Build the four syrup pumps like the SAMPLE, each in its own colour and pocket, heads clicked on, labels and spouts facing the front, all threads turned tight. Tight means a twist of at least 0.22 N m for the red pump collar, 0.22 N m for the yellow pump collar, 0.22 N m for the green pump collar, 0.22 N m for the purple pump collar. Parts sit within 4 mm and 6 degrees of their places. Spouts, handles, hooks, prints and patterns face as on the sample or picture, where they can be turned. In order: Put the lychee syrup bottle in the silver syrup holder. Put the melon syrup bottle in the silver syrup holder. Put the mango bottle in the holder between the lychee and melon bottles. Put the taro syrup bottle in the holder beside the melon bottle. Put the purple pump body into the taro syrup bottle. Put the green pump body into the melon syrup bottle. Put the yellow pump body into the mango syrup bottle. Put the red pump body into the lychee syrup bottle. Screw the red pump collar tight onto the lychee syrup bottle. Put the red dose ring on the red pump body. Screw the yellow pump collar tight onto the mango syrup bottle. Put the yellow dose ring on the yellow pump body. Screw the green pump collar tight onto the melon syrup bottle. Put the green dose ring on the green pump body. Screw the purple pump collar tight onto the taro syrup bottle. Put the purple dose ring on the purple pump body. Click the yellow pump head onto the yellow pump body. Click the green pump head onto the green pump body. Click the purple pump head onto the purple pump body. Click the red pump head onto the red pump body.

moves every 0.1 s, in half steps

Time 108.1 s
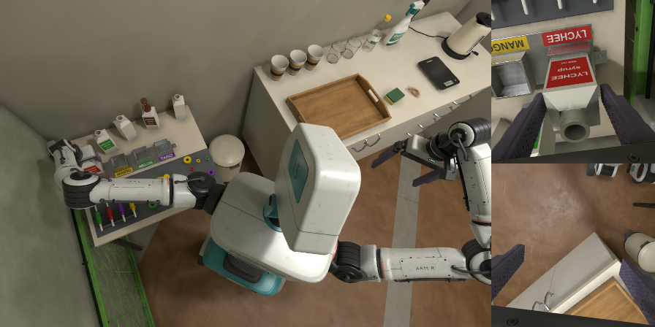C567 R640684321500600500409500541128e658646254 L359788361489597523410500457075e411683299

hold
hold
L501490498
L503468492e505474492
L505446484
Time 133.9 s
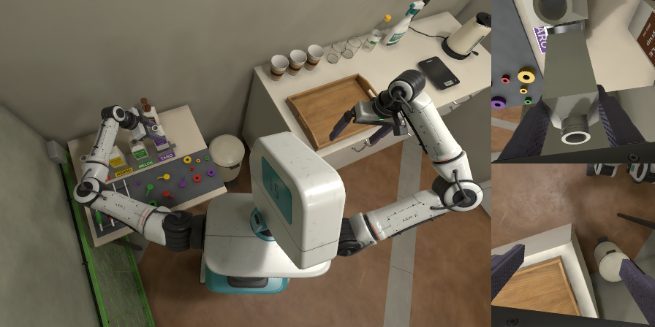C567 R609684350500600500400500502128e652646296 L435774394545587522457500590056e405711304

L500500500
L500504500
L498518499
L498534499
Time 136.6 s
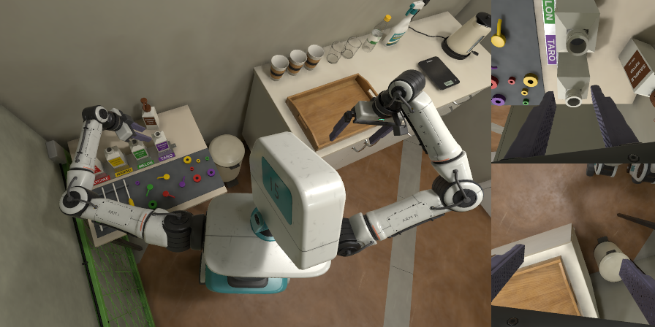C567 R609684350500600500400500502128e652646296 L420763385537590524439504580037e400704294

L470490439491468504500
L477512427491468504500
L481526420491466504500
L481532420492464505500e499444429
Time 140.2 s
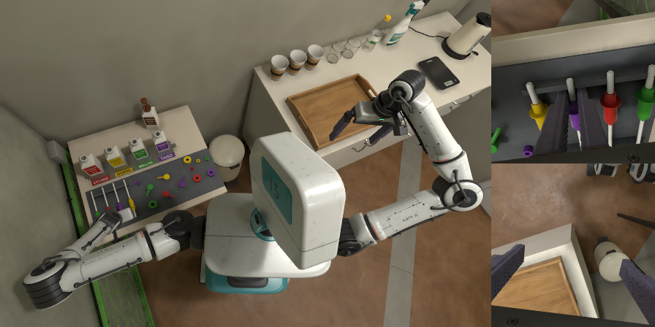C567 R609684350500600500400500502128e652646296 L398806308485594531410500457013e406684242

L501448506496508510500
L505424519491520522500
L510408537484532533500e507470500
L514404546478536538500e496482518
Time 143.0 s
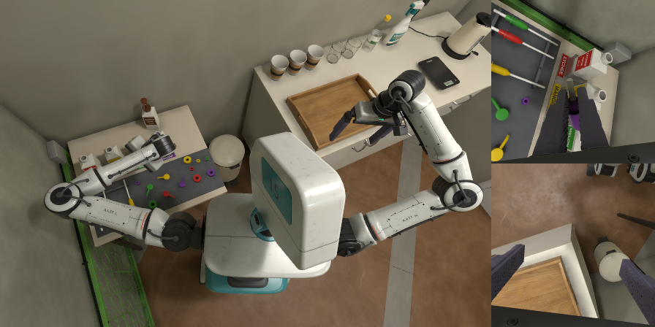C567 R609684350500600500400500502128e652646296 L411746347432573505440441554013e400689293

L518458547473514516500e536430586
L522452556470516519500e551424593
L526450564467520519500e567426593
L531446576459522521500e587430599
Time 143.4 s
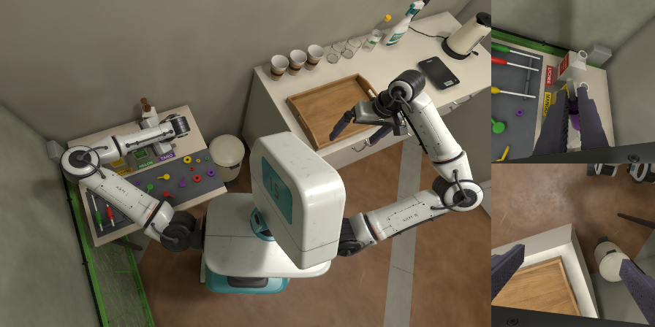C567 R609684350500600500400500502128e652646296 L416736360422563497457449575013e411673313

L535446588452522524500e605442603
L540450595449520522500e619456597
L540458595449518522500e625474587
L538470594450518520500e626498578
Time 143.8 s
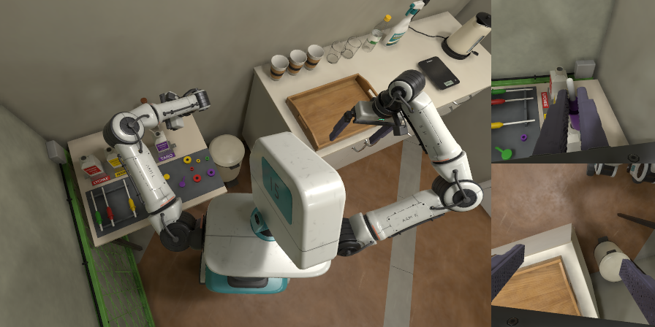C567 R609684350500600500400500502128e652646296 L424725380412545486475478594013e437663335

L535486583454514516500e611520564
L526504561465510511500e584532547
L513514536477508507500
L502510515
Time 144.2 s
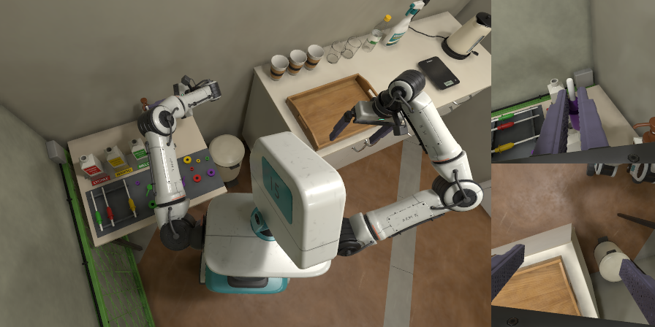C567 R609684351500600500400500502128e652646296 L429726392408535482481500598013e456669346

L501502503499502502500
hold
L500500500
L497512501
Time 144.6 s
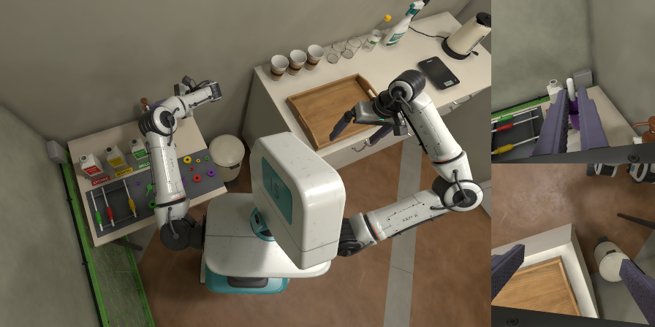C567 R609684350500600500400500502128e652646296 L429726392408534483482500598013e456670346

L497536501
L500562500
L502584501
L500596500
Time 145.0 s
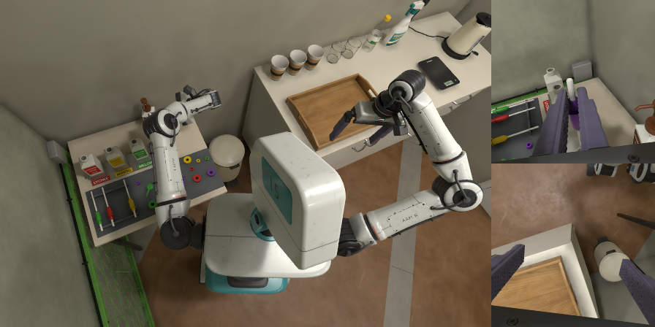C567 R609684350500600500400500502128e652646296 L429741392408534482481500598013e457678349

L500598500e516556512
L500586500
L500564500499500497500
L500550500
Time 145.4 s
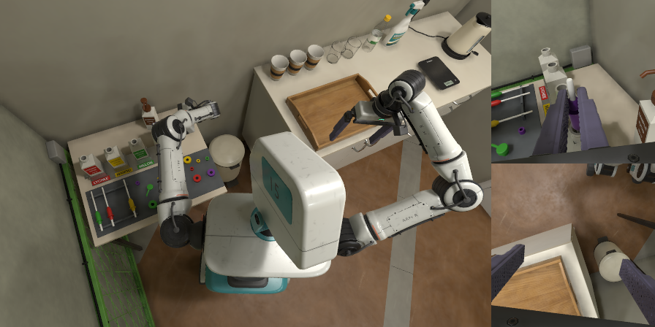C567 R609684350500600500400500502128e652646296 L429758392408535482481500598013e460690351

L502544501e499538502
L502540501e497538498
L500534500
L500524500
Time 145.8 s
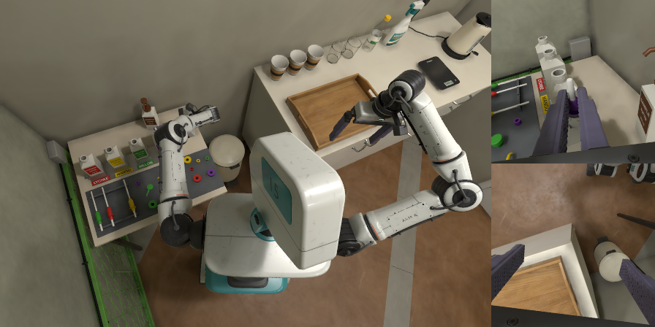C567 R609684351500600500400500502128e652647296 L429766392408535482481500598013e461698352

L500510500
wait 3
L500500500500500500510
L500500500500500500508
hold
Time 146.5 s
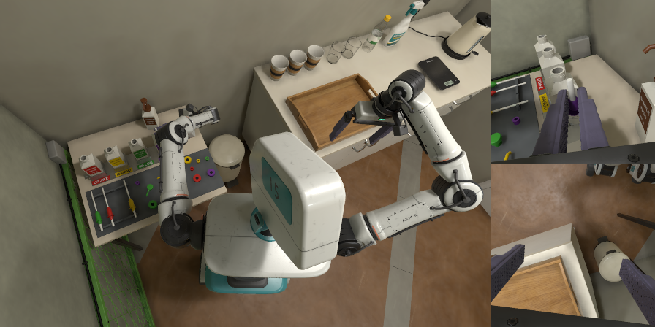C567 R609684350500600500400500502128e652646296 L429767392408535483481500598013e461699352

hold
hold
hold
L511496502
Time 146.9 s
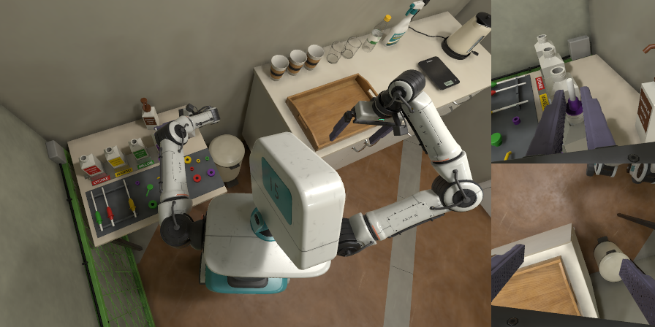C567 R609684350500600500400500502128e652646296 L429767392408535482481500598021e461699352

L534488507
L552482507506500499500
L558480501514496497500
L544486485520494494500
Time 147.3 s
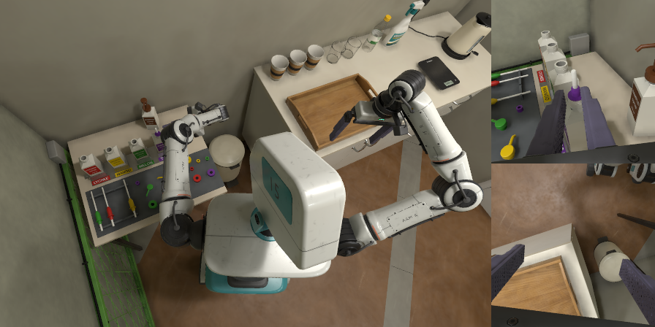C567 R609684350500600500400500502128e652646296 L440763393409538484480494598021e466697352

L522496462524492491500e468462494
L495506443528490489500
L477516434531488488500
L468520431532486487500
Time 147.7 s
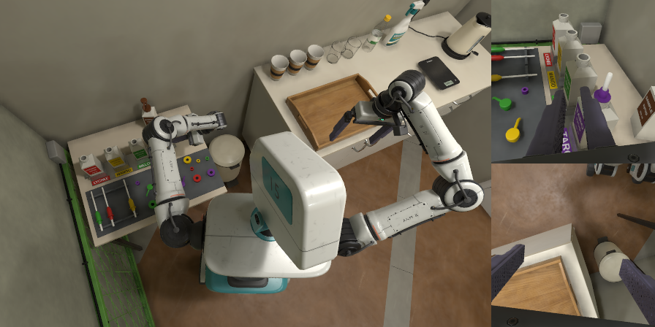C567 R609684350500600500400500502128e652646296 L439765380413548487472474592021e453690350

L464522433532484487500
L460522435532482487500e420482462
L459522437530482486500
L459522437530482486500
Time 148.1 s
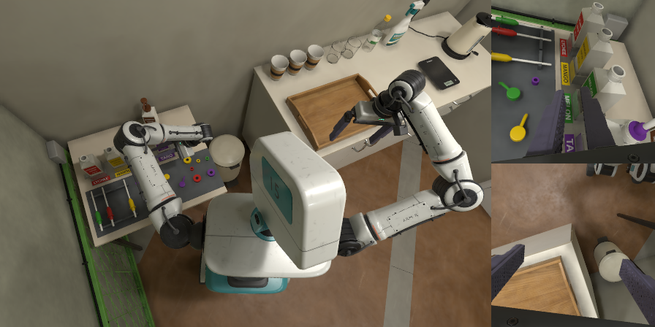C567 R609684350500600500400500502128e652646296 L430770366421560490457456579021e435685341

L459522437529480487500
L458522439527480486500
L457522440526480485500
L456524438526480485500e419518410
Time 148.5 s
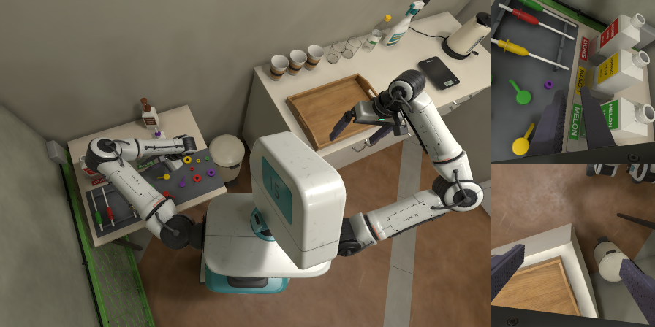C567 R609684350500600500400500502128e652646296 L421775352429570493441447561021e417686326

L457524440527478484500e422534395
L457522440526476485500e427546382
L457522440526476485500e440540373
L455522439524476484500e457532368
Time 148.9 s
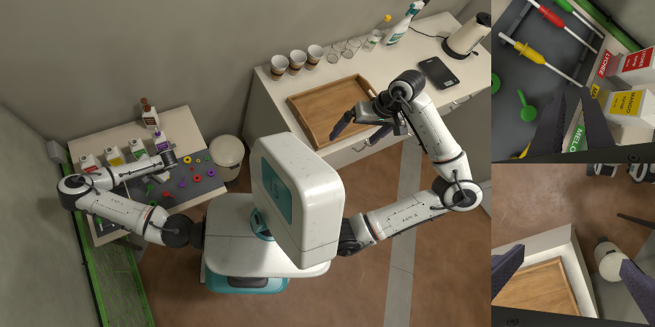C567 R609684350500600500400500502128e652646296 L412780339439579497426445538021e402694300

L454522441523476486500e473522365
L454522441521476485500e483518365
L454522441522476483500e497512364
L456522442522474483500e511508368
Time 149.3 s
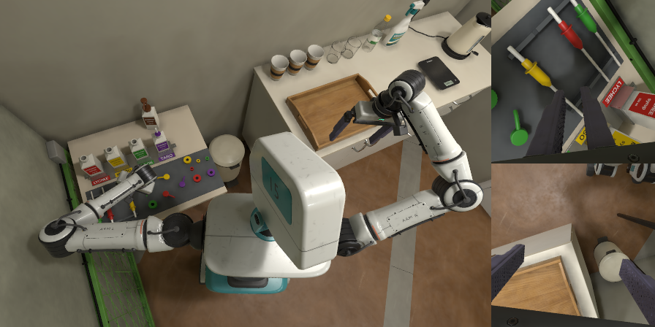C567 R609684350500600500400500502128e652646296 L401785326450587501414450513021e398698270

L454522441519474484500e523508373
L455522444518474483500e531506382
L454522441518472483500e539506392
L454522441516472482500e542504406
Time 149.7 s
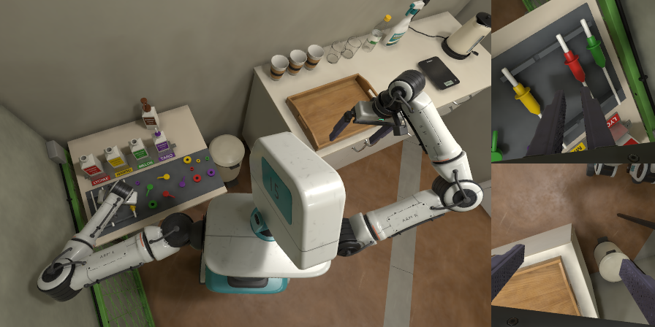C567 R609684350500600500400500502128e652646296 L392790313462592504408463488021e404700244

L456522442516472482500e543504419
L457520445516472482500e543504430
L456520446513472482500e538510446
L461518452511474483500
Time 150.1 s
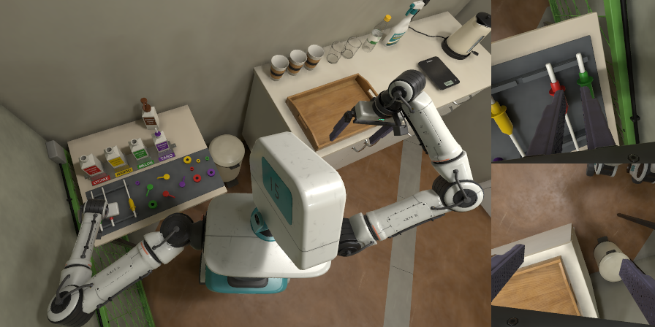C567 R609684350500600500400500502128e652646296 L382795300474596508409478465021e414701228

L471514463508480486500
L481508477505488492500
L492504490
L498502499500498500500
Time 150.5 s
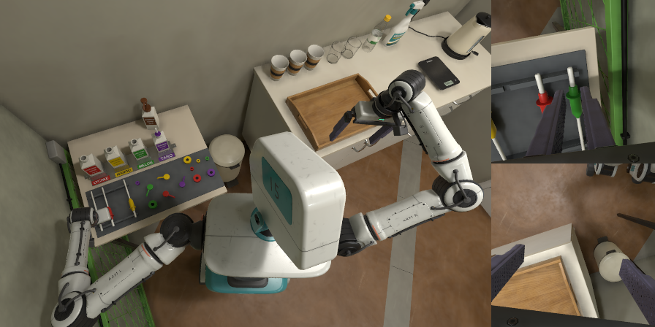C567 R609684350500600500400500502128e652646296 L378796296479597509411485457021e417702225

hold
hold
hold
L494526501
L490550505
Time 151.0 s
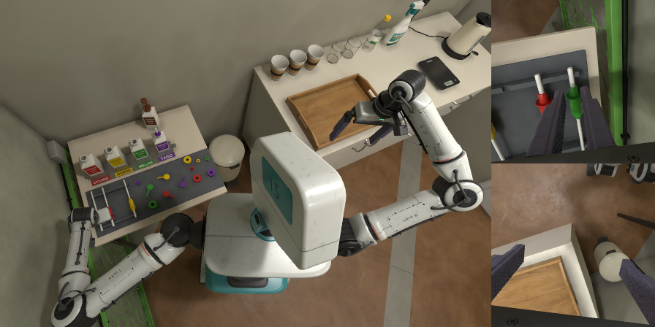C567 R609684350500600500400500502128e652646296 L378799296479597509411485457021e416702226

L489552507e487524520
L491538504500500500488
L496520500
hold
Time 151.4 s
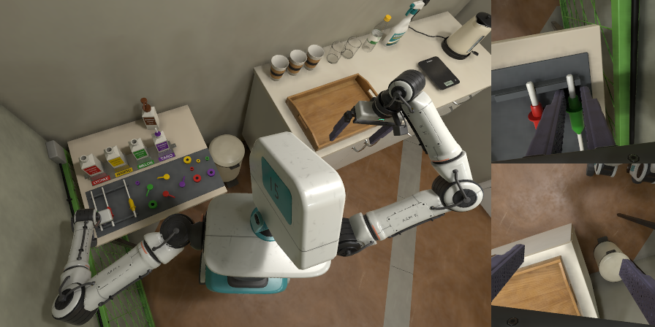C567 R609684350500600500400500502128e652646296 L376807297479597509411485457021e414706229

hold
hold
hold
L500496500499502502500
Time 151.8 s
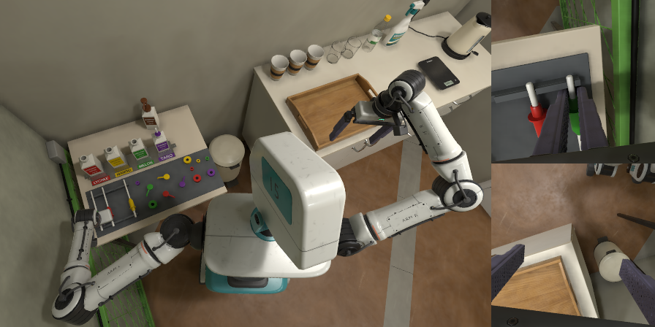C567 R609684350500600500400500502128e652646296 L376807297479597509411485457013e414706229

L501476503501506503500
L502452508502514504500
L507434523504534512500e515472476
L512426541505556519500e519474474
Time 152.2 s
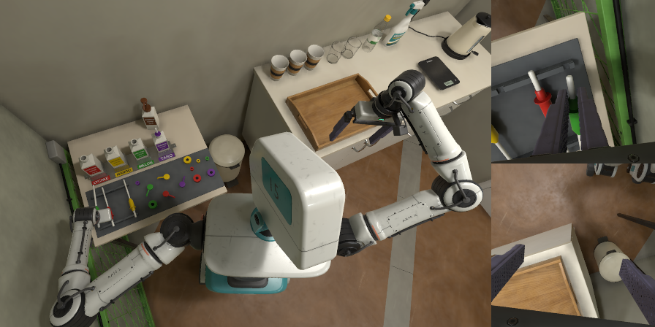C567 R609684350500600500400500502128e652646296 L377796301474595516406479475013e416701226

L516426557505568526500
L522430568504570531500
L525434574502570534500e501480498
L525434577503568537500
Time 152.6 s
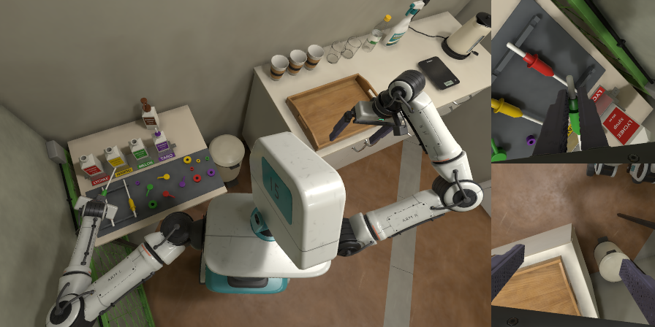C567 R609684350500600500400500502128e652646296 L382780316465587534414456525013e417695224

L525436577501566540500
L527436578499564544500e489488514
L527436578497560547500
L525434577497558550500
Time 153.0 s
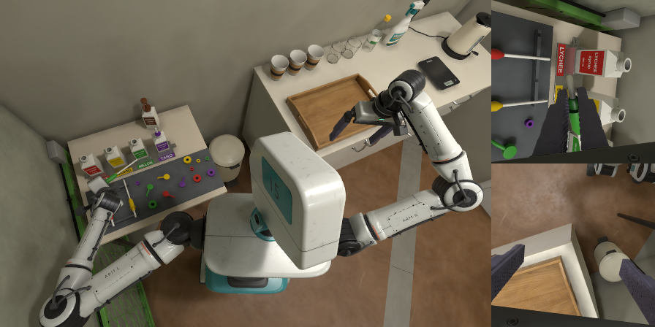C567 R609684350500600500400500502128e652646296 L388766333457575551455433559013e415692227

L528434576495556553500
L528434576494552555500e475496536
L526434575495548558500e474500538
L526434575493546561500e470496548
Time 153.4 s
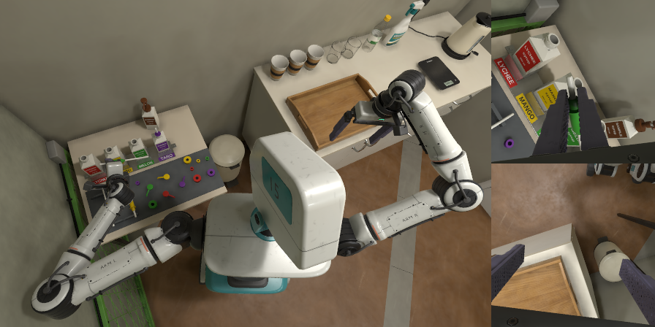C567 R609684350500600500400500502128e652646296 L394751350451557566512430570013e409690235

L526432575490544565500e470498559
L527432573490540565500e473500563
L529432575489536566500e472504567
L529434575490532569500
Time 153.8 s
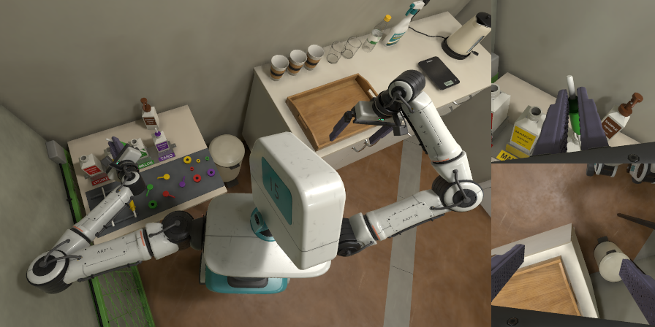C567 R609684350500600500400500502128e652646296 L400736367448538577563456564013e403690248

L529436575490528569500
L528444572491524567500
L524466560492518554500
L519486542495510539500
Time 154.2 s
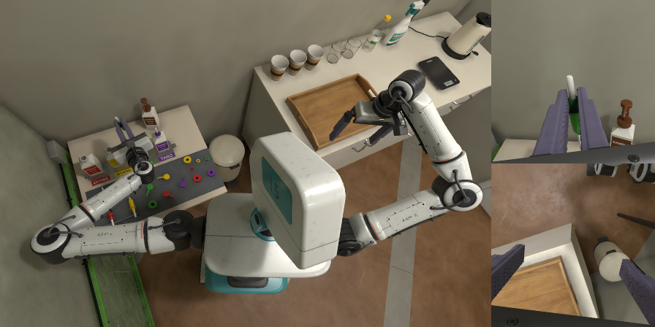C567 R609684351500600500400500502128e652646296 L406726381448520583584495554013e398692265

L510496522497504520500
L503500507499502506500
hold
hold
